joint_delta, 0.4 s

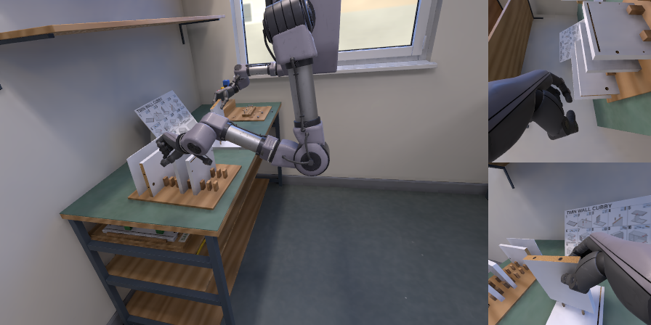R joints 1 52 87 108 -54 -10, 485 -397 1011, 1 77 -64, 99 7 10, 10, tips 15 34 124, 22 59 125, 5 57 125, -12 56 122, -29 52 109. L joints -15 9 128 34 -45 -81, 479 245 1026, 80 20 -57, -38 90 -21, 6, tips 16 -31 108, 22 -62 110, 5 -43 74, -11 -40 66, -27 -38 59. Torso joints 577. Base. Camera -30 959 1417, 26 -84 -47, -97 -23 -11

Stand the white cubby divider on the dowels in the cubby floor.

R512484456507481461490t503536482i498479491m500488493r500496499l500498499 L500500500500500500501t500501500i500500500m500500500r500500500l500500500 B500500500
